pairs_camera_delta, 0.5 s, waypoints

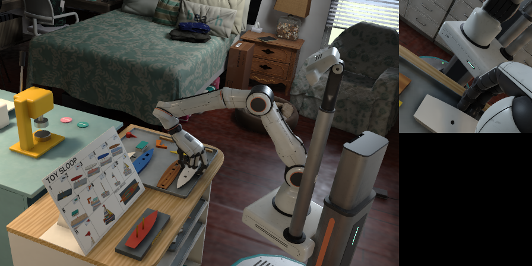R -39 158 1882, -8 87 49, 92 25 -29, 57, tips 22 27 177, 34 106 178, 9 104 177, -14 57 94, -30 55 85. Base. Camera 1070, 9 -87 -48

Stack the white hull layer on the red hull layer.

position x=-4 y=+5 z=-11 rotation rx=-0.7 ry=-0.9 rz=+0.2 grip=+2 thumb thumb_x=-1 thumb_y=+1 thumb_z=+0 index index_x=+0 index_y=-1 index_z=+0 middle middle_x=+0 middle_y=+4 middle_z=+1 ring ring_x=+0 ring_y=+0 ring_z=+0 little little_x=+0 little_y=+0 little_z=+0 | base forward=+0 left=+0 turn_left=+0.0
